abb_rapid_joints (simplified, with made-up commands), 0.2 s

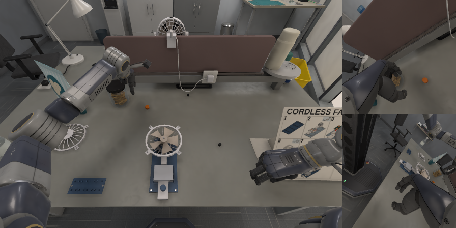R joints 103 82 -95 114 117 -82 -82, 272 -305 132, 0 0 -100, 0 100 0, 34, tips 15 22 125, 24 71 125, 6 71 125, -10 40 66, -21 39 60. L joints 24 76 -66 60 41 -74 41, 697 187 165, 0 0 -100, -98 -18 0, 46, tips 15 -16 124, 24 -77 125, 6 -77 125, -10 -40 66, -21 -39 60. Torso joints 513. Base. Head 0 48. Camera 114 -4 623, 67 0 -74, 0 -100 0
T_ROB_R: MoveAbsJ [103.2,81.7,-94.7,114.3,117.1,-82.4,-81.6], v10, fine, tool0;
T_ROB_R: g_MoveTo 33.7;
T_ROB_R: Set_thumb [15.2,22.5,124.6];
T_ROB_R: Set_index [24.1,71.3,125.3];
T_ROB_R: Set_middle [6.4,71.1,125.1];
T_ROB_R: Set_ring [-10.0,40.0,65.7];
T_ROB_R: Set_little [-21.4,38.9,59.7];
T_ROB_L: MoveAbsJ [24.2,75.7,-66.2,59.9,41.4,-73.9,41.2], v10, fine, tool0;
T_ROB_L: g_MoveTo 46.1;
T_ROB_L: Set_thumb [15.0,-16.3,124.4];
T_ROB_L: Set_index [23.7,-77.3,125.3];
T_ROB_L: Set_middle [6.4,-77.5,125.2];
T_ROB_L: Set_ring [-10.1,-40.0,65.8];
T_ROB_L: Set_little [-21.4,-39.0,60.1];
Set_torso [513.1];
Set_base [0.0,0.0,0.0];
Set_head [-0.1,47.9];

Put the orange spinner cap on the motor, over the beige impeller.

T_ROB_R: MoveAbsJ [103.4,81.9,-94.5,114.8,117.1,-82.2,-81.2], v300, fine, tool0;
T_ROB_R: g_MoveTo 33.6;
T_ROB_R: Set_thumb [15.1,23.0,124.2];
T_ROB_R: Set_middle [6.3,70.8,125.2];
T_ROB_R: Set_ring [-10.4,40.2,65.5];
T_ROB_R: Set_little [-20.9,39.0,59.4];
T_ROB_L: MoveAbsJ [24.7,75.5,-66.1,60.4,41.5,-73.9,41.1], v300, fine, tool0;
T_ROB_L: g_MoveTo 46.3;
T_ROB_L: Set_thumb [14.7,-16.0,124.4];
T_ROB_L: Set_index [23.7,-77.7,125.3];
T_ROB_L: Set_middle [6.4,-77.6,125.2];
T_ROB_L: Set_ring [-10.1,-40.0,65.6];
T_ROB_L: Set_little [-21.2,-39.0,60.2];
Set_base [14.0,-38.0,-0.2];
Set_head [-0.2,47.9];
